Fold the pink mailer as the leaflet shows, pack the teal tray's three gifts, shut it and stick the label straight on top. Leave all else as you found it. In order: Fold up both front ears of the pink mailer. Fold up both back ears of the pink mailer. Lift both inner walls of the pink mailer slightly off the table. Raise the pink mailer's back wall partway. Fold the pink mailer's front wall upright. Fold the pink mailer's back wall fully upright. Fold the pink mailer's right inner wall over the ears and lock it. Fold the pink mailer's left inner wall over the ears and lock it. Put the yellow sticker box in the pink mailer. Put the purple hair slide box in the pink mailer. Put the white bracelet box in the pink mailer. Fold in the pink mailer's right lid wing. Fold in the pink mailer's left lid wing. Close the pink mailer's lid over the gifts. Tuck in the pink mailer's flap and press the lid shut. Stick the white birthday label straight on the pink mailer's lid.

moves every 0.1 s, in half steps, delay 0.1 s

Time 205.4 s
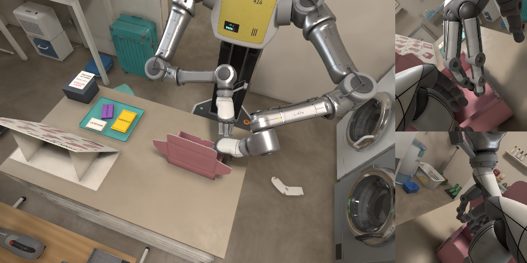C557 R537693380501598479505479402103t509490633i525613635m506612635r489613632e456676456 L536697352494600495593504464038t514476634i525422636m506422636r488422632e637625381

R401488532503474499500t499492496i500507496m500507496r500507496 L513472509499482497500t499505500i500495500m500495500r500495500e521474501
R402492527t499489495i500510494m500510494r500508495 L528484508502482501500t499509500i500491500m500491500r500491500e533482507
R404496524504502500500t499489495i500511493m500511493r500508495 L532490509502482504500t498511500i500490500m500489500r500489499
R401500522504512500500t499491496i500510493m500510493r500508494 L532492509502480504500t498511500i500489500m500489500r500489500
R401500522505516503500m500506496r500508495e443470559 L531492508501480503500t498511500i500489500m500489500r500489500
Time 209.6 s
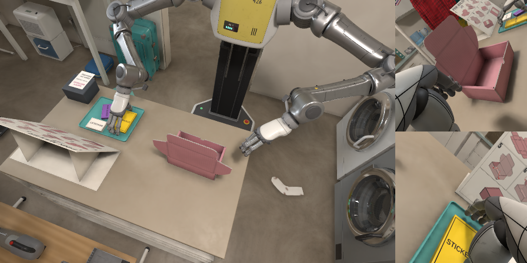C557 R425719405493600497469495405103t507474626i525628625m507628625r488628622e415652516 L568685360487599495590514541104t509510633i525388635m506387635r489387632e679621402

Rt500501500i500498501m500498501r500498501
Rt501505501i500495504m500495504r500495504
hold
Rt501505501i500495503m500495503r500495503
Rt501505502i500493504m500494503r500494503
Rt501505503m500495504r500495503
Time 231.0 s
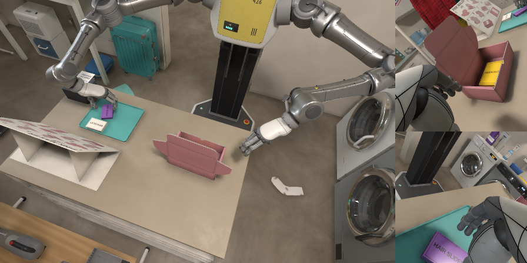C557 R401712420503600495599497514066t512509634i525592635m507592635r489593631e412633487 L568685360487599495590514541104t509510633i525388635m506387635r489387632e679621402

R502540501e514524483
R503526502
R502510504
R503502502
Rt500501500
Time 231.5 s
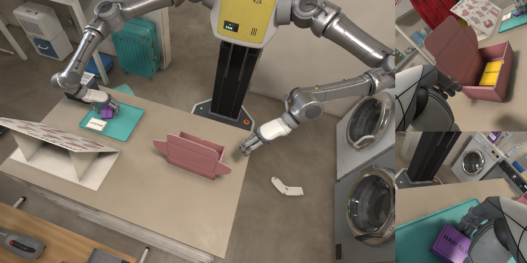C557 R401718421503600495599498514067t512509634i525592635m507592635r489593631e414636486 L568685360487599495590514541104t509510633i525388635m506387635r489387632e679621402

Rt500502500i500498500m500498500r500498500
Rt501505500i500495500m500495500r500495500
Rt501505500i500495500m500495500r500495500
Rt501505500i500495500m500495500r500495500
Rt501506500i500495500m500495500r500495500
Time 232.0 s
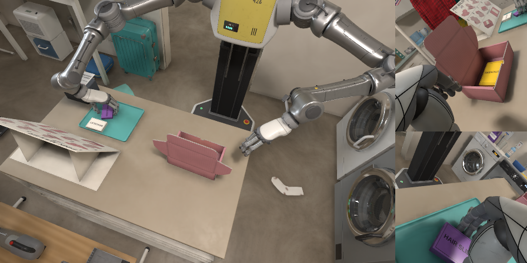C557 R401718420503600495599498514060t512510634i525586635m507587635r489587631e414636486 L568685360487599495590514541104t509510633i525388635m506387635r489387632e679621402

Ri500495500m500495500r500495500
Ri500495500m500495500r500495500
Rt501506500i500495500m500495500r500495500
Ri500495500m500495500r500495500
Rt501506500i500495500m500495500r500495500
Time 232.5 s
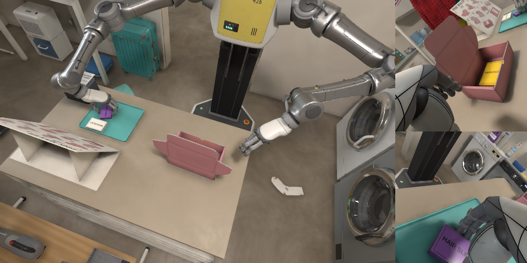C557 R401718420503600495599498514051t512513634i525580636m507579636r489579631e414636486 L568685360487599495590514541104t509510633i525388635m506387635r489387632e679621402

Rt500501500i500495500m500499500r500495500
Ri500494500r500495500
Rt500502500i500494500r500500499
Ri500493499r500501500
Rt500503500i500497499m500499500r500499500
Rt501509500i499494499m500498500r500499500
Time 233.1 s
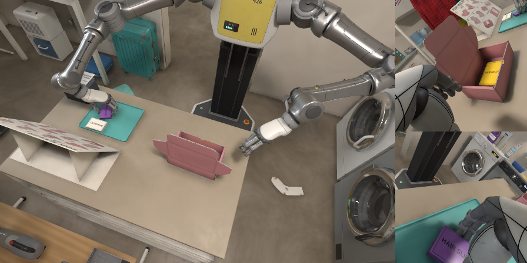C557 R401718420503600495599497514050t512511634i525577636m507578636r489577631e414636485 L568685360487599495590514541104t509510633i525388635m506387635r489387632e679621402

Rt501515499i499492498m500496499r500498499
Rt501518499i499490498m500496499r500497499
Rt501517499r500498499
Rt501518498i499490498m500496499
Rt501518498
Rt501517498
R502498501t501517498
R502488501t501517498r500499500
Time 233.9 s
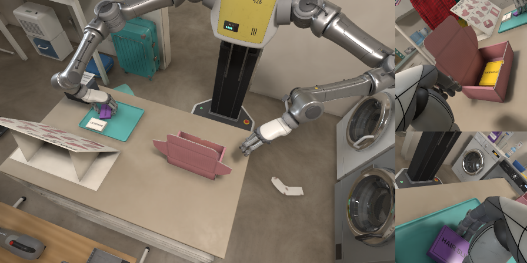C557 R401718420503600495599498514047t512513634i525576636m507577635r489576631e414636486 L568685360487599495590514540104t509510633i525388635m506387635r489387632e679621402

R502476501t501517498
R501454503t501517498
R502442504t501517498r500498500
R503456502t501517498
Rt501517498
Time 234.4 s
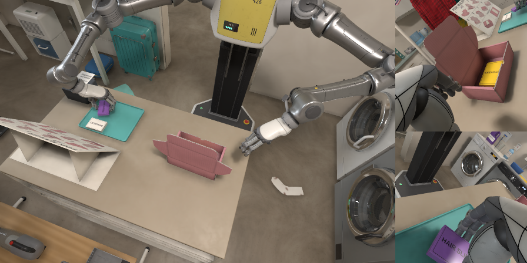C557 R401708420503600495599498514046t512514634i525576636m507577635r489577631e412631489 L568685360487599495590514540104t509510633i525388635m506387635r489387632e679621402

R502498501t501517498
Rt501517498
Rt501517498
Rt501517498
R514482497500502500500t501517498
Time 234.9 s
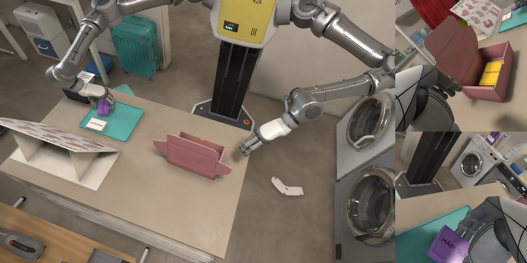C557 R401708420503600495599497514046t512514634i525576636m507577635r489577631e412631488 L568685360487599495590514540104t509510633i525388635m506387635r489387632e679621403

R537458486500506500500t500517498
R562448473500510500500t500517498e493474507
R579456462500510500500t500517498e497478501
R587468456498510499500t500517498e500490488
R591472454498512499500t500517498e502496482
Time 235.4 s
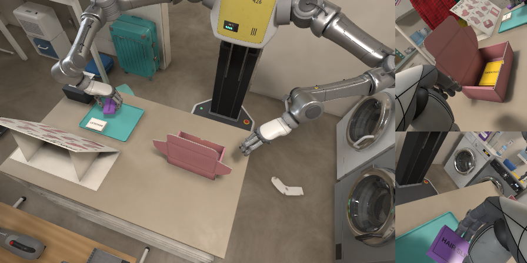C557 R417699413502600495600498507046t512514634i525576636m507577635r489577631e410626490 L568685360487599495590514541104t509510633i525388635m506387635r489387632e679621402

R591476454498512499500t500517498
R592482457498512499500t500517498
R595488456498512499500t500517498
R595494456499512497500t500517498
R596498454499512497500t500517498e513508461
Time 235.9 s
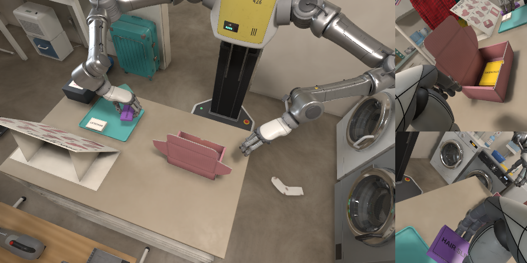C557 R441695400502600495600498496046t512514634i525576636m507577635r489577631e412627485 L568685360487599495590514540104t509510633i525388635m506387635r489387632e679621402

R593498455498512499500t500517498e515510458
R593498455497512501500t500517498e517514459
R595498456498512499500t500517498e520516454
R594498458498512499500t500517498
R592498457498512499500t500517498
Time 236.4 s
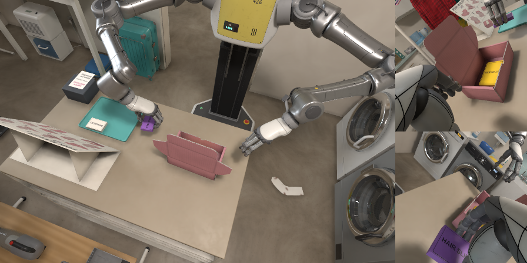C557 R465695388502600495599498485046t512514634i525576636m507577635r489577631e416630474 L568685360487599495590514541104t509510633i525388635m506387635r489387632e679621402

R595498456498512499500t500517498
R593498455498512499500t500517498
R592498457499512502500t500517498e536508440
R592498457499512502500t500517498
R592498457498512499500t500517498
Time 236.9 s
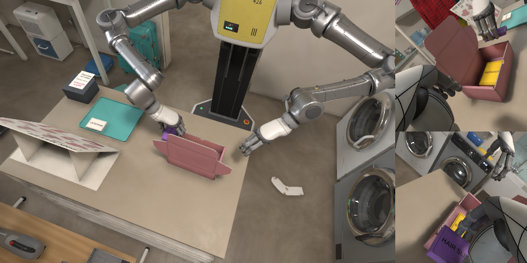C557 R489695376501600495597498474046t512514634i525576636m507577635r489577631e425633459 L568685360487599495590514541104t509510633i525388635m506387635r489387632e679621402

R592500457498512499500t500517498
R587508456497512501500t500517498
R582524457497510501500t500517498
R559550464498508499500t500517498e553536458
R527578477t500517498e541542476
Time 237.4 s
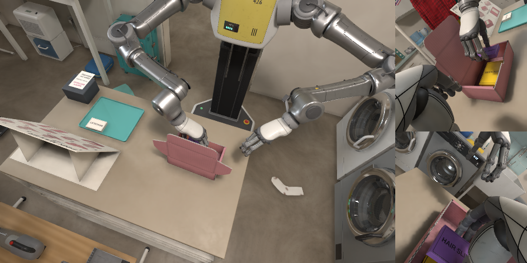C557 R511700364501600495594498465046t512514634i525576636m507577635r489577631e438639446 L568685360487599495590514541104t509510633i525388635m506387635r489387632e679621403

R503580488t499517498
R494560498t499517498
R494534501t499517498
R498520503t499517498
R501510503t500509499i499495499m500498499r500499500
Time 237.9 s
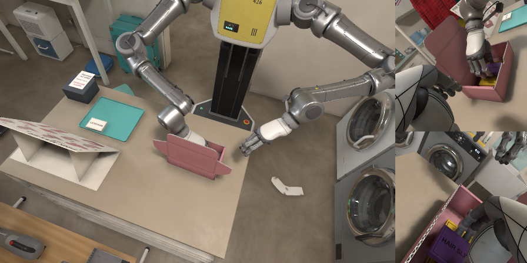C557 R512714363501600494594497465046t512514634i525576636m507577635r489577631e442646445 L568685360487599495590514540104t509510633i525388635m506387635r489387632e679621403

Rt500500499i500499500m500499500r500499500
Rt500499500i500501500m500501500r500501500
R496498502
Rt500500501i500501500m500502500r500502500
Ri500501500r500502500
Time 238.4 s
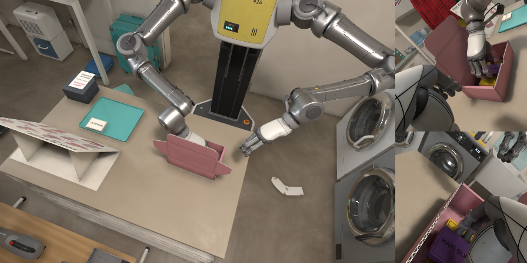C557 R512715362501600494593497465051t512511634i525578636m507578636r489578631e442646445 L568685360487599495590514541104t509510633i525388635m506387635r489387632e679621403

Rt499496500i500506500m500505500r500505500
Ri500510500m500510500r500510500
Rt500498500
Rt500502500m500505500
R501492503t501504500
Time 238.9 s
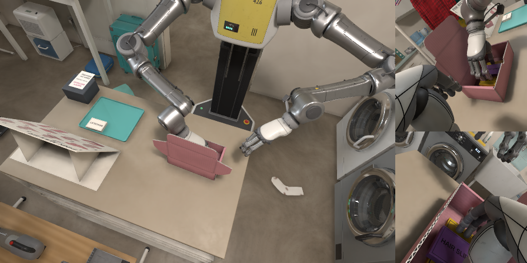C557 R511715362501600494593497465063t512508634i525587636m507588636r489588632e442646445 L568685360487599495590514541104t509510633i525388635m506387635r489387632e679621403

R501480503
R498478503t501503500
Rt500503500
R501496503
hold
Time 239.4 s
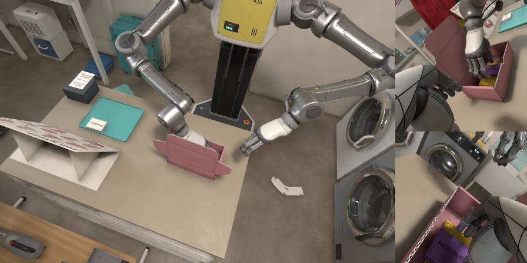C557 R511712363501600494593497465059t512513634i525588636m507588636r489588631e441645445 L568685360487599495590514541104t509510633i525388635m506387635r489387632e679621403

hold
hold
hold
R497498505
hold
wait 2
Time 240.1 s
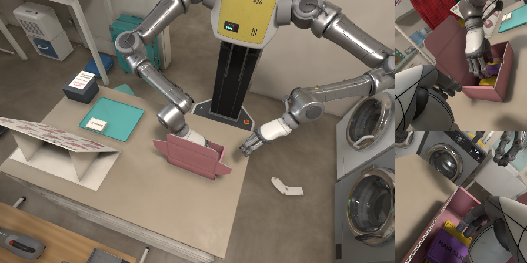C557 R511712363501600494593497465058t512514634i525588636m507588636r489588631e441645445 L568685360487599495590514541104t509510633i525388635m506387635r489387632e679621403

R498456503
R491416506t500498500i500502500m500502500r500502500
R464412515t499495500i500506500m500505500r500506500
R433440526t499491500i500509500m500509500r500509500
R411468531t498490500i500510500m500510500r500511500e451470543
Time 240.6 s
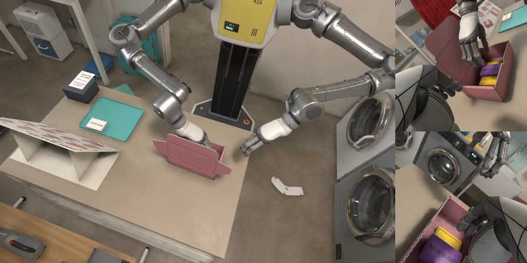C557 R504697365500600493593497465068t512509634i525594636m507593636r489594632e434637449 L568685360487599495590514540104t509510633i525388635m506387635r489387632e679621403

R400486534502498501500t498489500i500510500m500511500r500511500
R397494534t498489499i500510499m500511499r500511500
R399496535500498500500i500508499
R399496535500498500500m499504500
R399496535
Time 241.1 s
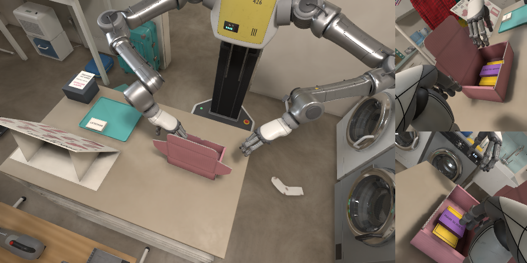C557 R478695374500600493594497466096t510495634i525608635m507608635r488608632e422632464 L568685360487599495590514541104t509510633i525388635m506387635r489387632e679621403

R400496534502498501500e475484539
R399496532e477482540
R399496535502498501500e481490538
R399496535e484492532
R402494535502498501500e487490527
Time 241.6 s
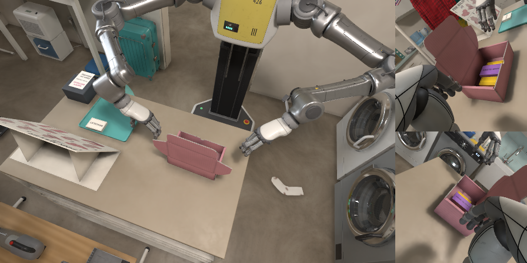C557 R454694381500600494595498468097t509495634i525608635m506608635r488608632e416629474 L568685360487599495590514541104t509510633i525388635m506387635r489387632e679621403

R400494534e489492524
R402494535500498500500e491494518
R402494535500498500500e493494515
R400496534502498501500e497496508
R401496532502498501500e500498500
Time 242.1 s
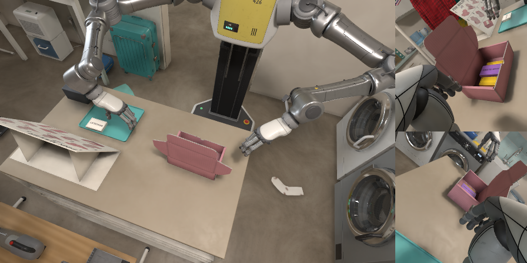C557 R425693391501600494595497470097t509495634i525608635m506608635r488608632e412626483 L568685360487599495590514541104t509510633i525388635m506387635r489387632e679621403

R401494532e501498498
R402494535501498503500e502498489
R402498535e506500480
R406508532502498501500
R433540523
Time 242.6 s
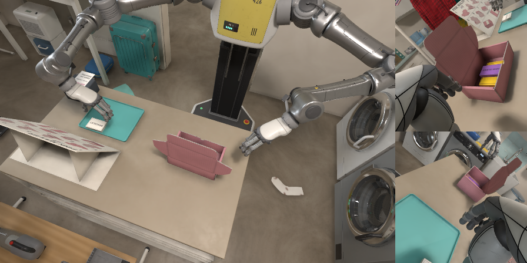C557 R399693399501600494596497471097t509495634i525608635m506608635r488608632e413626481 L568685360487599495590514541104t509510633i525388635m506387635r489387632e679621403

R463566514
R486552507501500503500
hold
hold
R503496502
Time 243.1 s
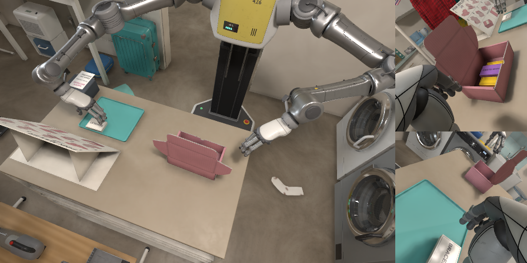C557 R393703401501600494596498471097t509495634i525608635m506608635r488608632e415631477 L568685360487599495590514540104t509510633i525388635m506387635r489387632e679621403

hold
hold
hold
hold
R505496503
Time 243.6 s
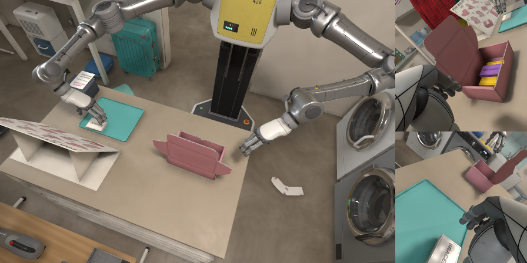C557 R393703401500600494596498471097t509495634i525608635m506608635r488608632e416631476 L568685360487599495590514540104t509510633i525388635m506387635r489387632e679621403

R506496502
hold
hold
hold
R503526499
R505554496500502500500
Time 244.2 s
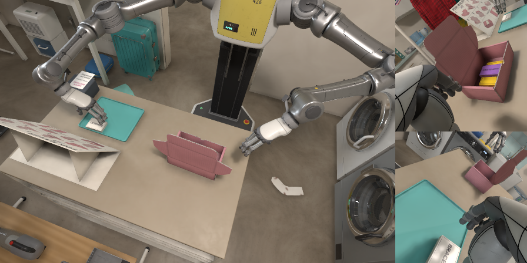C557 R394703401500600494596498471097t509495634i525608635m506608635r488608632e416632476 L568685360487599495590514541104t509510633i525388635m506387635r489387632e679621403

R507564497
R504554500
R502538504
R502524504
R502510504
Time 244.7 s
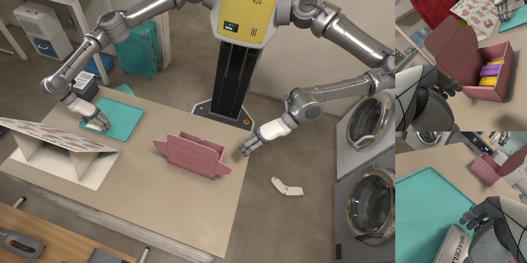C557 R394717400501600494596498471097t509495634i525608635m506608635r488608632e421639469 L568685360487599495590514540104t509510633i525388635m506387635r489387632e679621403

hold
hold
Rt500502500i499497500m500499500r500499500
Rt501506500i499493500m500495500r500496500
hold
Rt501505500i500494500m500495500r500496500
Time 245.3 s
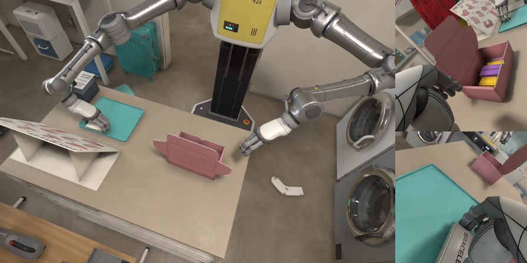C557 R394718400500600494596498471087t510499634i524602635m506604635r489605632e421640469 L568685360487599495590514541104t509510633i525388635m506387635r489387632e679621403

Rt501506500i500494500m500495500r500496500
R503498502t501506500i500493500m500495500r500496500
Rt501506500i500493500m500495500r500496500
Rt500501501i500499501m501495500r500496500
Rm501495500r500496500
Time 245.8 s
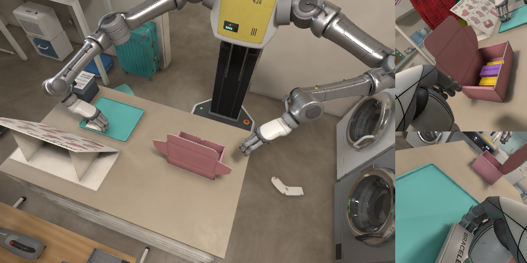C557 R394718400500600494596498471077t511503633i525596635m506597635r489599632e421640469 L568685360487599495590514540104t509510633i525388635m506387635r489387632e679621403

Rt500501500m500499500r500496500
Rt501508500i500496500r500493500
Rt501514500i500493500m500498500
Rt501518500i500490500m500496500r500499500
Rt501518500r500499500
Rt501517500
Rt501517500
R503494502t501517500
R503486502t501517500
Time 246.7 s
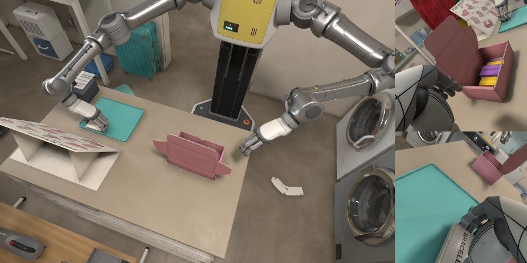C557 R394718400500600494596498471075t511504634i525595636m506596636r489596632e421640469 L568685360487599495590514540104t509510633i525388635m506387635r489387632e679621403

R502474504t501516500m500496499e494484501
R504454505t501516500e484472511
R504442505t501516500
R502456504t501516500
Rt501516500
